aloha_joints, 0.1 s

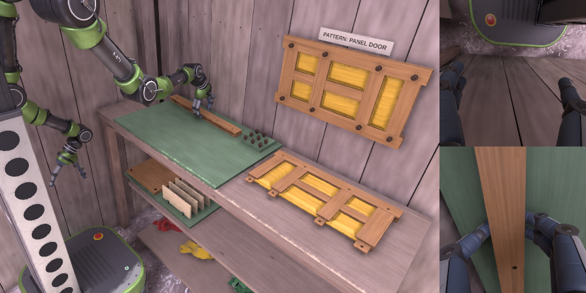R joints -15 31 59 -12 -53 -160, 695 -75 881, -3 0 -100, -100 2 3, 35, tips 0 -35 146, 12 18 146, -12 17 146. L joints 0 -20 68 0 -98 0, 110 221 618, -17 0 -98, -98 0 17, 126, tips 0 75 145, 12 -74 147, -12 -74 147. Torso joints 706. Base. Camera -261 -1048 1574, 63 56 -54, 69 -73 5
[-0.005, -0.350, 1.191, 0.003, -1.713, 0.005, 1.00, 0.000, 0.075, 0.145, 0.012, -0.074, 0.147, -0.012, -0.074, 0.147, -0.262, 0.542, 1.025, -0.217, -0.925, -2.790, 0.28, 0.000, -0.035, 0.146, 0.012, 0.018, 0.146, -0.012, 0.017, 0.146, 0.706, 0.000, 0.000, 0.000]

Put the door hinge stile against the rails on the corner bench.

[-0.005, -0.349, 1.190, 0.003, -1.714, 0.004, 1.00, 0.000, 0.075, 0.145, 0.012, -0.074, 0.147, -0.012, -0.074, 0.147, -0.262, 0.545, 1.021, -0.217, -0.921, -2.789, 0.16, 0.000, 0.001, 0.132, 0.012, -0.019, 0.132, -0.012, -0.020, 0.132, 0.706, 0.000, 0.000, 0.000]
